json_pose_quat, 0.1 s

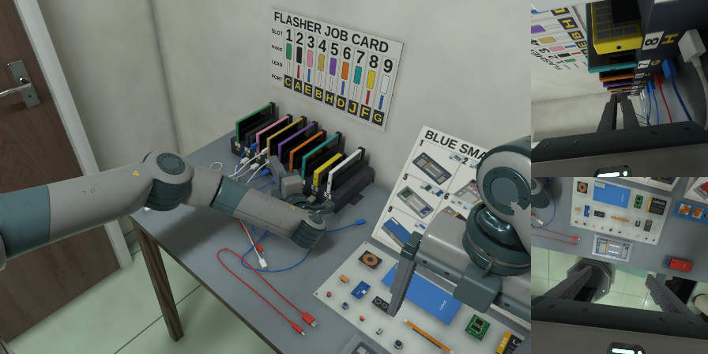R 490 -326 287, 0 0 -100, 0 -100 0, 128. L 827 224 93, 56 83 1, 0 0 -100, 12. Base. Camera 156 -312 756, 59 50 -64, 64 -77 -1
{"right": {"position": [0.490, -0.326, 0.287], "rotation": [0.001, -1.000, 0.000, 0.001], "gripper": 0.128}, "left": {"position": [0.827, 0.224, 0.093], "rotation": [0.678, -0.674, 0.207, -0.208], "gripper": 0.012}, "base": [0.000, 0.000, 0.000]}

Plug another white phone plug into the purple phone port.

{"right": {"rotation": [0.000, -1.000, 0.000, 0.002]}, "left": {"position": [0.829, 0.224, 0.093], "rotation": [0.674, -0.678, 0.206, -0.208], "gripper": 0.000}}
